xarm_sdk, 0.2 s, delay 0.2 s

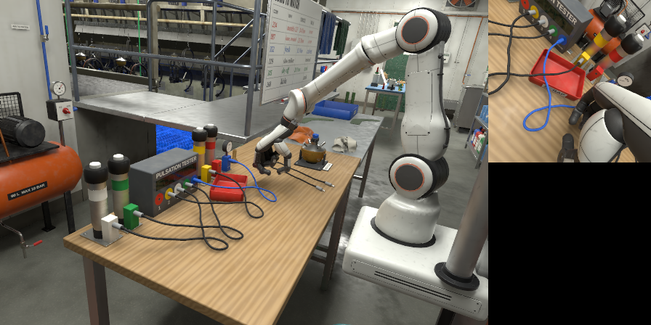R 509 -138 70, -26 -8 -96, 96 11 -27, 9, tips 24 45 154, 25 89 156, 9 62 105, -14 57 94, -31 55 85. Base. Camera 132 935 531, 40 -85 -35, -89 -45 8
arm.set_servo_cartesian([508.8, -137.6, 70.5, -164.5, 2.7, 97.1])
arm.set_gripper_position(58)
arm.move_thumb(23.8, 45.0, 154.3)
arm.move_index(24.9, 89.1, 156.3)
arm.move_middle(9.1, 62.1, 104.8)
arm.move_ring(-14.1, 57.1, 93.8)
arm.move_little(-30.5, 55.2, 84.7)
base.move(0.0, 0.0, 0.0)

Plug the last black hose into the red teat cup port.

arm.set_servo_cartesian([469.7, -204.4, 68.2, -162.4, -5.2, 114.7])
arm.set_gripper_position(57)
arm.move_thumb(23.9, 45.0, 154.3)
arm.move_index(25.4, 88.8, 156.7)
arm.move_middle(9.0, 62.3, 105.1)
arm.move_ring(-14.1, 57.1, 93.0)
arm.move_little(-30.5, 55.4, 84.3)
base.move(0.1, 0.1, 0.0)
